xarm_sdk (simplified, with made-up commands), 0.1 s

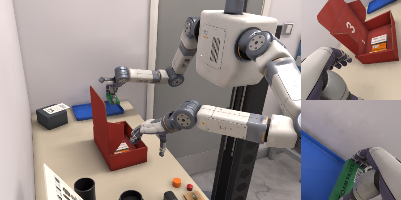R 429 -492 80, 2 -14 -99, 9 -99 14, 91, tips 15 -11 123, 21 95 125, 4 95 125, -13 96 122, -28 88 109. L 453 178 182, 10 -14 -98, -57 80 -17, 86, tips 15 4 125, 21 -97 125, 4 -97 125, -12 -98 122, -28 -98 106. Base. Camera 754 904 710, -34 -84 -41, -93 36 4
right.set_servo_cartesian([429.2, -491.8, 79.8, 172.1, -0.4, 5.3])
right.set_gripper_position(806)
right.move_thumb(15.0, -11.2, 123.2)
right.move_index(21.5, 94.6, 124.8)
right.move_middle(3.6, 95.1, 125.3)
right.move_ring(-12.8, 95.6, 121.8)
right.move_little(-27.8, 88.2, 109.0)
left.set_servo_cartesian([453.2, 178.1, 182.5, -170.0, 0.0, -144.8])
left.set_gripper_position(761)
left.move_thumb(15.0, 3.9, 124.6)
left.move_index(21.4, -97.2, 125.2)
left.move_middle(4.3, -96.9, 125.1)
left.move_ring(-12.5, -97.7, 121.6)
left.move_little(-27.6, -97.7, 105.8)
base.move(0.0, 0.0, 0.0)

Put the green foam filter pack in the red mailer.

right.set_servo_cartesian([434.7, -441.3, 103.7, 166.7, -0.4, 16.5])
right.set_gripper_position(674)
right.move_thumb(15.0, 4.6, 127.3)
right.move_index(21.3, 84.4, 125.5)
right.move_middle(3.6, 90.4, 125.3)
right.move_ring(-12.8, 94.7, 122.1)
right.move_little(-28.0, 88.2, 109.0)
left.set_servo_cartesian([452.9, 178.8, 182.5, -169.9, 0.0, -144.8])
left.move_thumb(15.2, 3.6, 124.5)
left.move_index(21.4, -97.4, 125.2)
left.move_middle(4.3, -97.1, 125.1)
left.move_ring(-12.4, -97.5, 121.3)
left.move_little(-28.2, -98.5, 106.0)
